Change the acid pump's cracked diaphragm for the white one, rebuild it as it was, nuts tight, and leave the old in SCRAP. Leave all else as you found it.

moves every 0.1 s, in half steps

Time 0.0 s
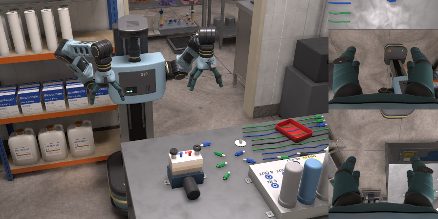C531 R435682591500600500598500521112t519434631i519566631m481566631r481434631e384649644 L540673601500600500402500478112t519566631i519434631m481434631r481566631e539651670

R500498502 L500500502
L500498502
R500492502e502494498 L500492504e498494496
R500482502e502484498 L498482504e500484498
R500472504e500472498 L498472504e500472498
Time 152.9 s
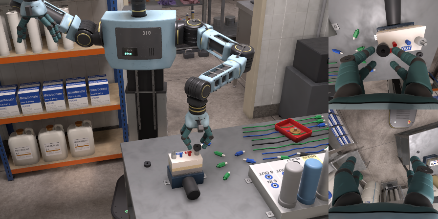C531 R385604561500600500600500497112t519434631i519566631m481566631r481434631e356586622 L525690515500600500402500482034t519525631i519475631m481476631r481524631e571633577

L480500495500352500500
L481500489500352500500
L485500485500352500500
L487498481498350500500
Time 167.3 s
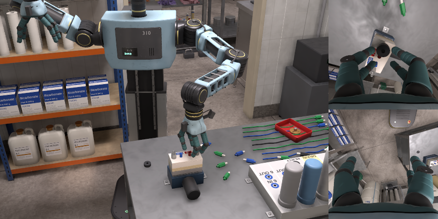C531 R385604561500600500600500497112t519434631i519566631m481566631r481434631e356586622 L522690508500600500566500425034t519525631i519475631m481475631r481524631e564636572

L519500487500352500500
L523498492498352500500e500498500
L524498498498350500500
L522498502498370500500t500489500i500511500m500511500r500490500
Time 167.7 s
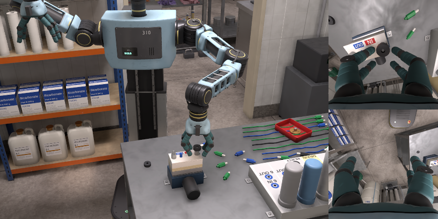C531 R385604561500600500600500497112t519434631i519566631m481566631r481434631e355585622 L526690506501600500600499502033t519525631i519475631m481475631r481524631e564637572

L516500505500404500500t500497500i500506499m500505499r500495499
L510500505500442500500t500497500i500504500m500503500r500496500
Li500499500m500505500r500495500
Lm500504500r500496500
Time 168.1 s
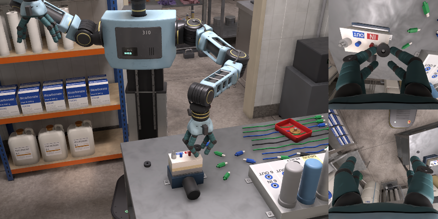C531 R385604561500600500600500497112t519434631i519566631m481566631r481434631e355585622 L527691506501600500594499535025t519521631i519479631m481482631r481517631e565637573

L502498502r500496500
Lt500498499i500505499m500503499r500497499
Lt500491498i500514496m500511496r500489496
L500498502500508500500t500485495i500523491m500520491r500480491
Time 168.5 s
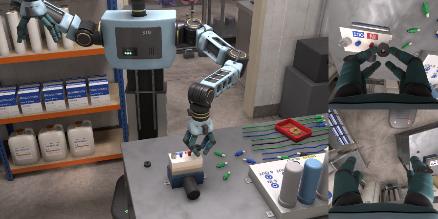C531 R385604561500600500600500497112t519434631i519566631m481566631r481434631e355585622 L527690506501600500594499535021t519519630i519481631m481489629r481510629e565637573

L494498500500548500500t500478490i500533482m500528483r500471483
L486498501500596500500t500476488i500537478m500526483r500474483
L480498503500630500500t500475488i500538477m500525483r500475483
L477498506500646500500
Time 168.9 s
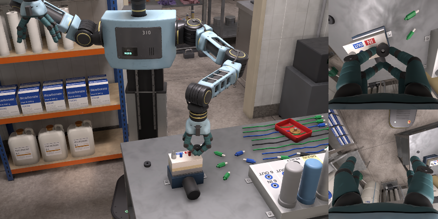C531 R385604561500600500600500497112t519434631i519566631m481566631r481434631e355585622 L525691506501600500598499482019t519517630i519482631m481495626r481505627e564637573

L477498512500650500500
L481498517500650500500
L485498521502650500500
L488498525500650500500
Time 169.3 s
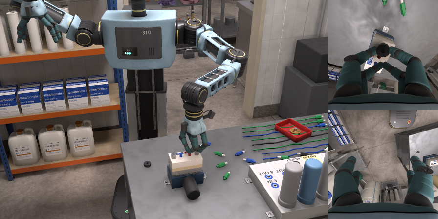C531 R385604561500600500600500497112t519434631i519566631m481566631r481434631e355585622 L522691508500600500548500412019t519517630i519482631m481495626r481505627e564636572

L494498528500650500500
L500498528500650500500
L506498526500652500500
L510498525500652500500
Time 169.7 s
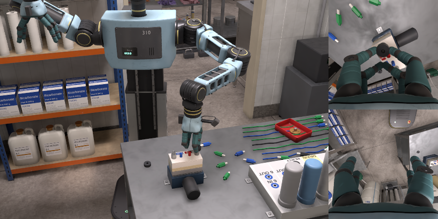C531 R385604561500600500600500497112t519434631i519566631m481566631r481434631e355586622 L521691513500600500462500408019t519517630i519482631m481495626r481505627e567635574

L516498523500650500500
L521498519500650498500
L523498516500650498500
L525498510500650500500
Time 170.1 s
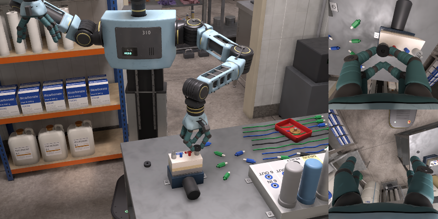C531 R385604561500600500600500497112t519434631i519566631m481566631r481434631e355585622 L524691515501600500404500471019t519517630i519482631m481495626r481505627e570634576

L526498504500650500500
L526498498500650500500
L524498494500650500500
L523498488500650500500
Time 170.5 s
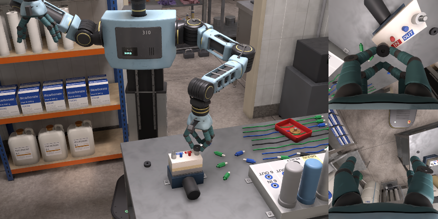C531 R385604561500600500600500497112t519434631i519566631m481566631r481434631e355585622 L528691515500600500417500556019t519517630i519482631m481495626r481505627e572634578

L519498483500652500500
L513498481500648500500
L509498481500636500500e487486487
L503498482500618500500e487490489
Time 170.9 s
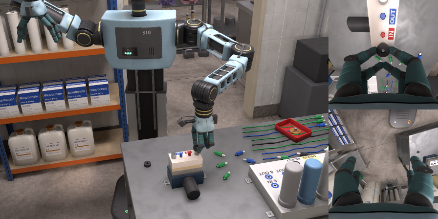C531 R385604561500600500600500497112t519434631i519566631m481566631r481434631e355586622 L530691512500600500486500599019t520517630i519482631m481495626r481505627e571633577

L501498486500596500500
L499498490498576500500
L498498494498556500500
L498498496500540500500
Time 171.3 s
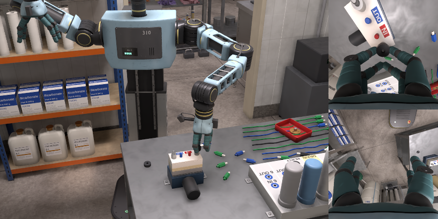C531 R385604561500600500600500497112t519434631i519566631m481566631r481434631e356586622 L530691510500600500529500596019t520517630i519482631m481495626r481505627e570632576

L500498498500524500500
hold
Lt498476489i501538477
hold
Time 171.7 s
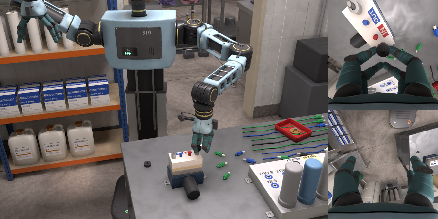C531 R385604561500600500600500497112t519434631i519566631m481566631r481434631e356586622 L530691509500600500536500593019t520517630i519482631m481495626r481505627e569632575

L500498502i501538477
Li501538477
Lt499487495i501521491m500513493r500487493
Lt501500500i500499500m500501500r500501500
Lt500502500i500498500m500498500r500502500
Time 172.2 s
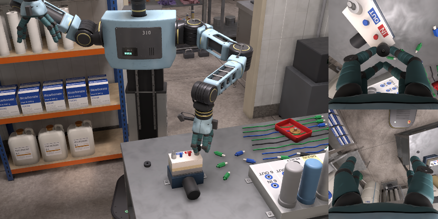C531 R385604561500600500600500497112t519434631i519566631m481566631r481434631e356586622 L530691509500600500536500593022t520519630i519481631m481494627r481506627e569632575

Lt500504500i500496500m500496500r500504500
Lt499507500i500494500m500489501r500511501
Lt499508501i500494500m500487503r500514503
Lt499503501i500497500m500487503r500513503
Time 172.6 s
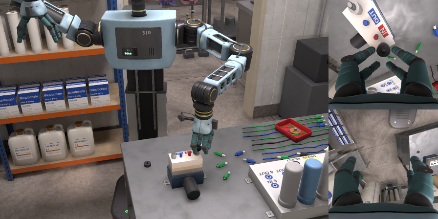C531 R385604561500600500600500497112t519434631i519566631m481566631r481434631e356586622 L530691509500600500536500593035t519526631i519475631m481483629r481517629e569632575

Lm500491502r500509502
Lm500494501r500506501
Lm500496501
hold
hold
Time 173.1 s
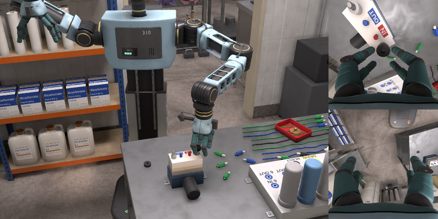C531 R385604561500600500600500497112t519434631i519566631m481566631r481434631e356586622 L530691509500600500536500593035t519525631i519474631m481476631r481524631e569632575

L503498510500454500500
L503498516500410500500
L502498522500376500500
L498498524500366500500
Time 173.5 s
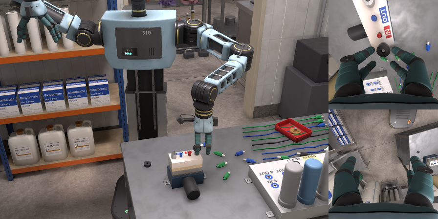C531 R385604561500600500600500497112t519434631i519566631m481566631r481434631e356586622 L530691511500600500496500600034t519525631i519474631m481475631r481524631e571632576

L494498524500364500500
L490498521500366500500
L489500517500380500500
L489500513500400500500t500494500i500506500m500505500r500495501
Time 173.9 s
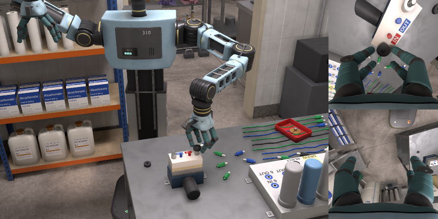C531 R385604561500600500600500497112t519434631i519566631m481566631r481434631e356586622 L529690514501600500427500569034t519525631i519474631m481475631r481524631e572633577

L491500509498432500500t500496499i500504499m500503499r500497499
L496498506498462500500t500489496i500516495m500516495r500484495
L498498504500482500500t500495500i500505500m500504500r500495500
L500498502500494502500t500501501i500498501m500502501
